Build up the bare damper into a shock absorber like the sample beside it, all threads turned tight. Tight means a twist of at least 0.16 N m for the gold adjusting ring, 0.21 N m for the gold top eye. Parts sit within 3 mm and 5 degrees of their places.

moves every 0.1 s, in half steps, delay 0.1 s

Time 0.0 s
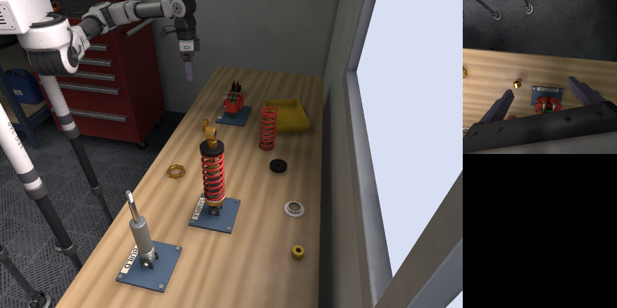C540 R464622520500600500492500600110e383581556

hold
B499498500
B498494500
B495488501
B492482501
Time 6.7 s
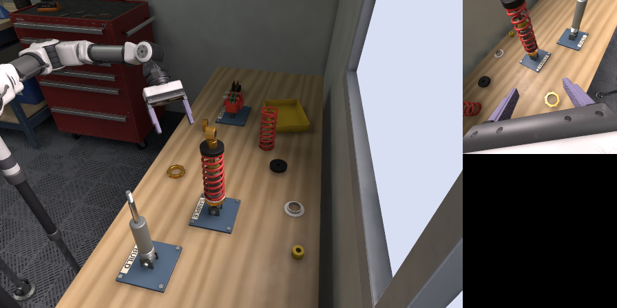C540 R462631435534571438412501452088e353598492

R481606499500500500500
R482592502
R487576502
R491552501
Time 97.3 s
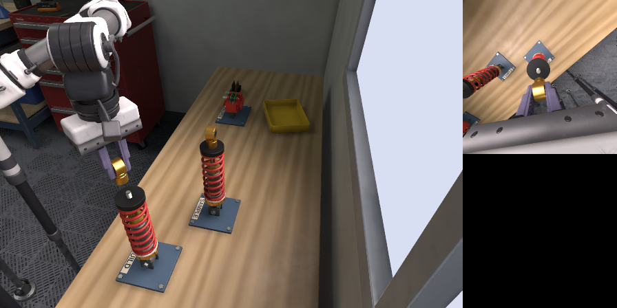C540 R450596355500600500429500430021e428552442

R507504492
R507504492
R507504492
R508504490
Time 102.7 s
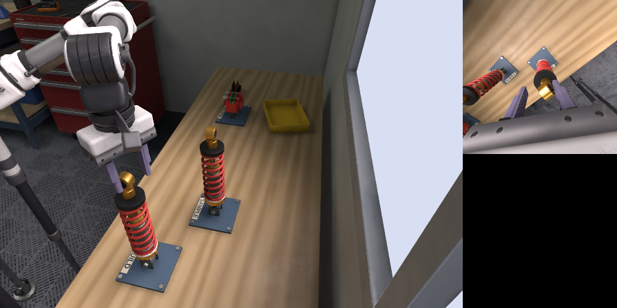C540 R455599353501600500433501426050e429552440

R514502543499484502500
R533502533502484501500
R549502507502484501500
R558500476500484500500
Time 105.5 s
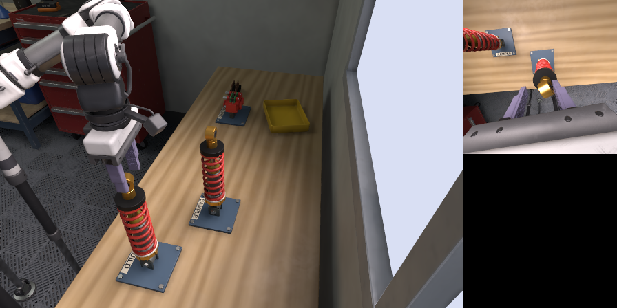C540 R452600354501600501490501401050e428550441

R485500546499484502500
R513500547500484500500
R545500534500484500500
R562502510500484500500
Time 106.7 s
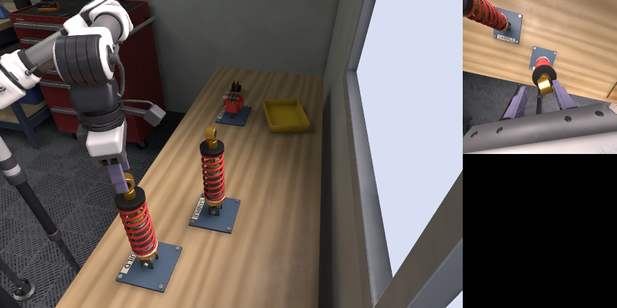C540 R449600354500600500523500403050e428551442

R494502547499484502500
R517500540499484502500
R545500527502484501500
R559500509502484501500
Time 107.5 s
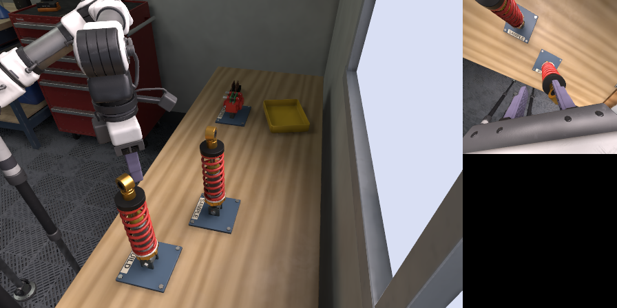C540 R455600359500600500544500410049e426550444

R480502463e524524475
R497506478500498500500e515514482
R506516489e507508492
R503520497e504510499
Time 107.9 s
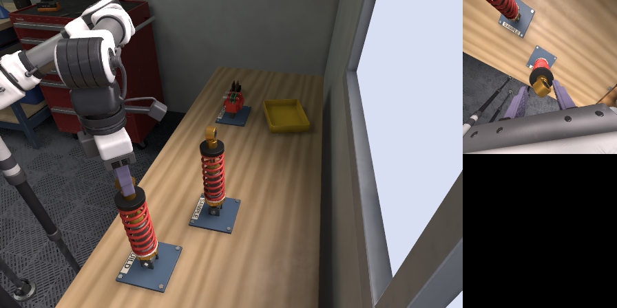C540 R452600352500600501550500413050e431554439

hold
hold
hold
R500500500500500500460
R500500500500500500460
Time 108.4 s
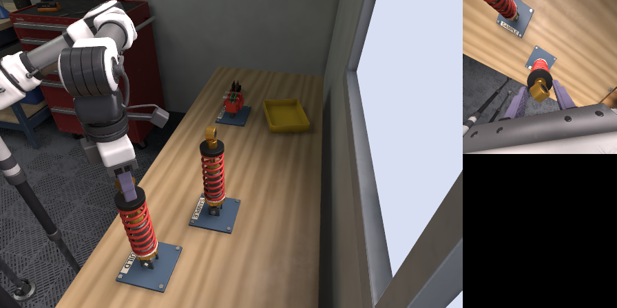C540 R453603351500600500550501413050e431555439

R500500500500500500460
hold
R500500500500500500464
hold
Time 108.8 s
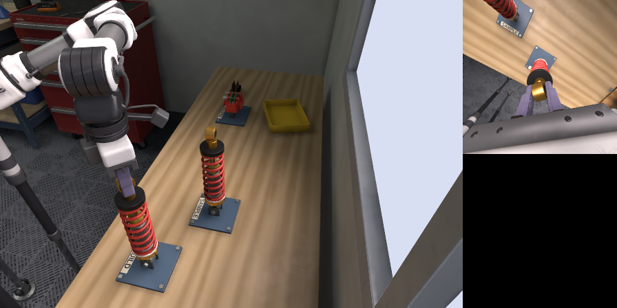C540 R453603351500600500550500413021e431555439

hold
hold
R499500502500514500500
R499500502500548500500
R500500500500580500500
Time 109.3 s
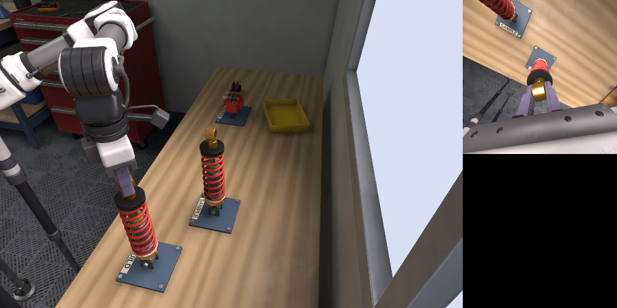C540 R453603351500600500538500407021e432556439

R500500500500594500500
R498500499500596500500
R498500499500596500500
R500500500500596500500e502506501
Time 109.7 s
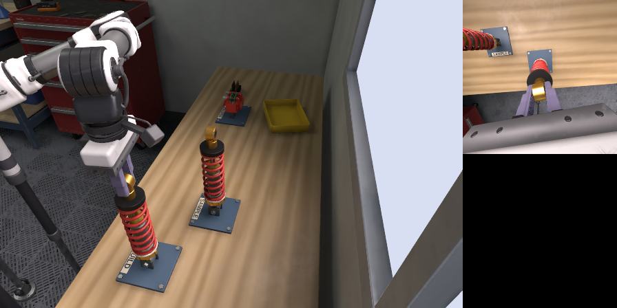C540 R453603351500600500481500402021e433560438

R500500500499596502500
R500500500500596500500
R500500500500598500500e497496501
R498500499499594502500e495486502
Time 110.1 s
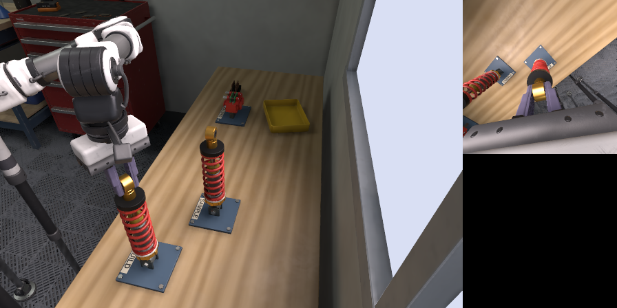C540 R453603351501600500424501435021e434563438

R498498499500588500500
R498498499500578500500
R498498499500566500500e500502500
R498498499500550500500e493482502
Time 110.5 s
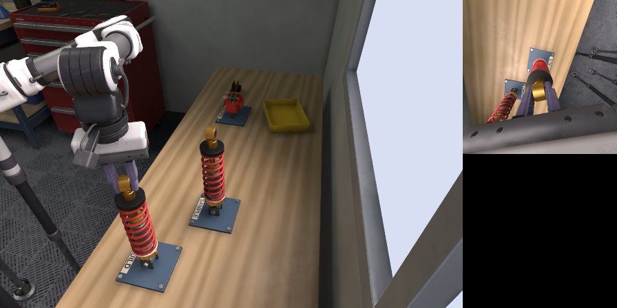C540 R453603351501600500401501486021e434563438

R498498499500528500500
hold
hold
R498498499500536500500
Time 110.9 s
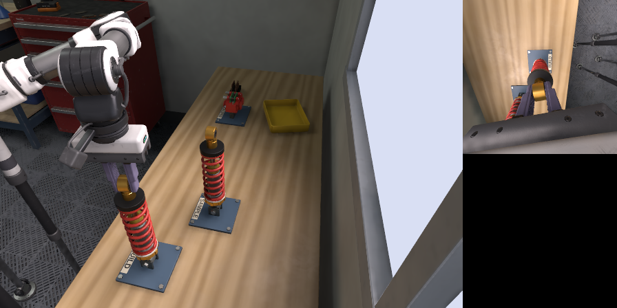C540 R453603352501600500400501504021e433560439

R498498499499572502500
R498498499499594502500e505512498
R498500499500596500500e498492499
R498500499500596500500
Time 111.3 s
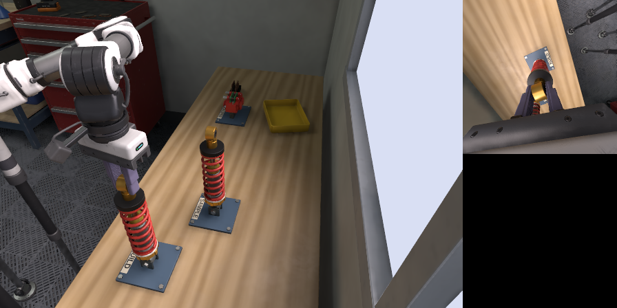C540 R453603351500600499412500548024e434563438

R498500499500598500500e503508499
R498500499500598500500e498494499
R499500502500598500500
R499500502500592500500
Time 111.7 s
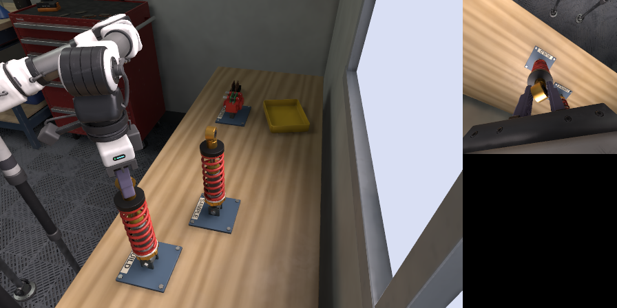C540 R453603351500600499465501594031e433561439

R498500499499586502500e503506499
R498500499500574500500e496484501
R500500500500560500500
R500500500500538500500
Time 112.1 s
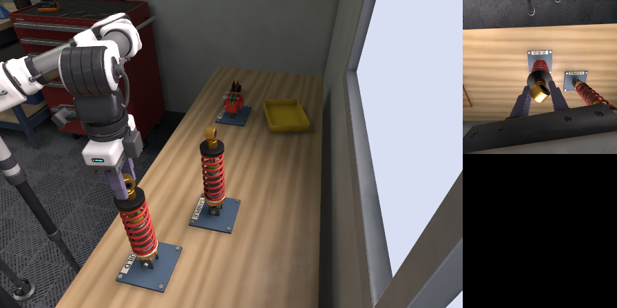C540 R453603351500600499509500600036e433561439

hold
hold
hold
R500500500502502501512
hold
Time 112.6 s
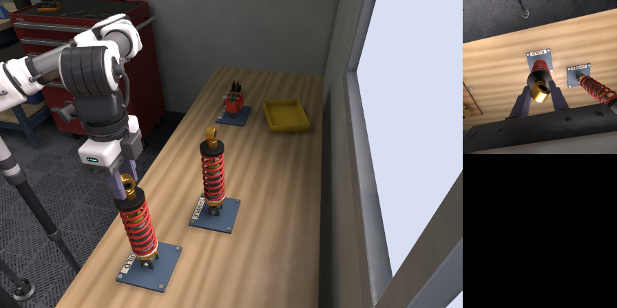C540 R453603351500600499520501598036e434562439

R500500500500502500500
hold
hold
hold
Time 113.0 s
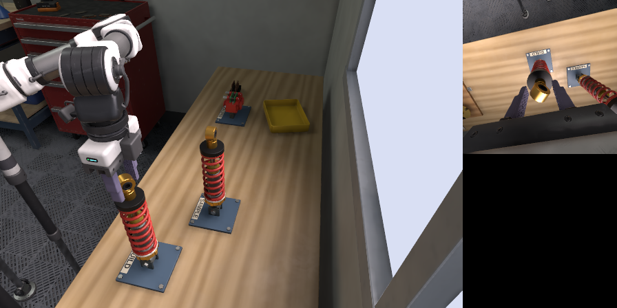C540 R453603351500600500521500598048e434562439

R500494500500500500532
R500486500
R500472500
R500456500
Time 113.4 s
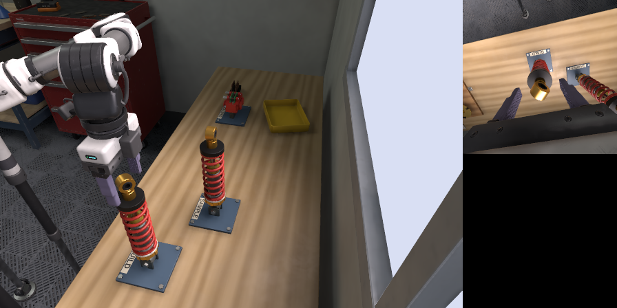C540 R453600352500600500521500598080e433561438

R500440500
R500426500
R501424498
R501430498
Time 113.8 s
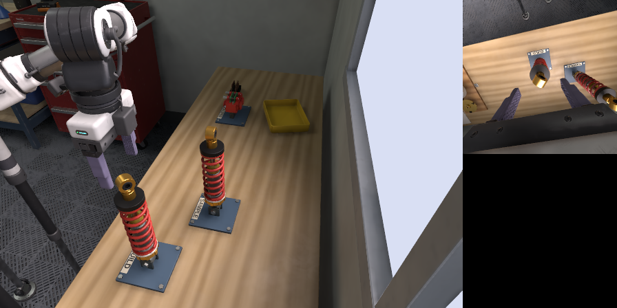C540 R453588352500600499521501598080e432556437

R500446500
R500464500
R502480501
hold
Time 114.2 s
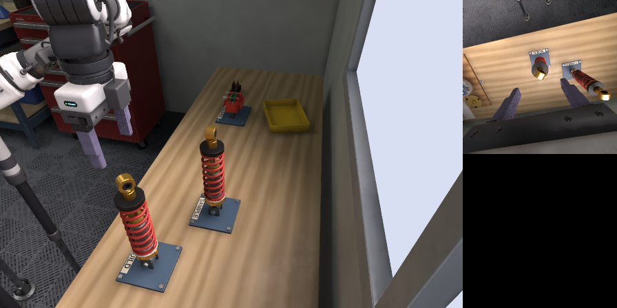C540 R453579351499600500521501598080e431551434

R500498500
hold
hold
hold
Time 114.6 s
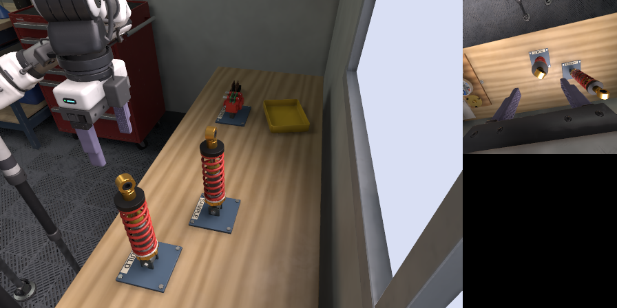C540 R453578351499600500521501598080e431550434

hold
hold
hold
hold
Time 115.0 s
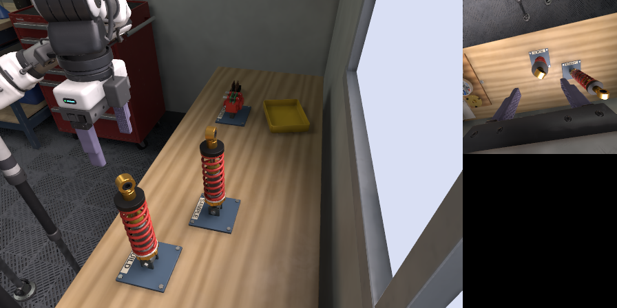C540 R453578351500600500521501598080e431550434

done
